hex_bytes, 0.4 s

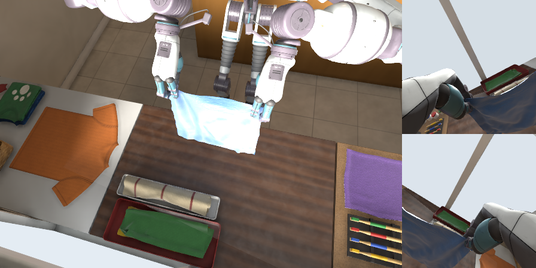R -126 627 461, -4 99 -11, -28 -11 -95, 0, tips 20 50 153, 30 62 155, 6 60 154. L 126 645 391, -11 99 -12, 20 14 97, 0, tips 19 -54 152, 32 -62 155, 6 -64 154. Base. Camera 1812, -6 89 45, 100 7 0

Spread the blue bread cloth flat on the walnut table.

7A87498C88298127D0FFF80080080080080080080080080083E8D47FC7A173A87EFFF800800800800800800800800800800800800
